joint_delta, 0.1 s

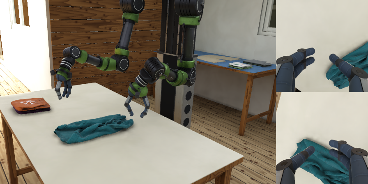R joints -1 10 102 19 -71 151, 597 -178 163, 9 0 -100, -87 -49 -8, 32, tips 0 -25 145, 12 24 147, -12 24 147. L joints 13 -9 122 35 -91 125, 429 235 151, 1 0 -100, 65 -76 1, 32, tips 0 25 146, 12 -24 147, -12 -24 147. Torso joints 711. Base. Camera 1194 1069 609, -65 -70 -30, -74 67 3

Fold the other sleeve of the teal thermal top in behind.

R500500500500500500501t500500500i500500500m500500501 L472477512514496480501t500500500i500500501m500500500 B500500500
